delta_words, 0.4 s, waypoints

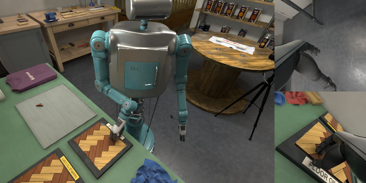R -66 843 517, -5 100 -5, -66 -7 -75, 23, tips 15 29 125, 24 66 126, 6 68 125. L 450 1105 741, 22 91 35, -5 -34 94, 96, tips 15 12 123, 21 -106 124, 4 -106 125. Base. Camera 1680, 4 66 75, 100 -7 0

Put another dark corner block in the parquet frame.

R up 2 tipaway 0 open 11t501492499i500504500m500502500 L left 1 near 1 B500500500
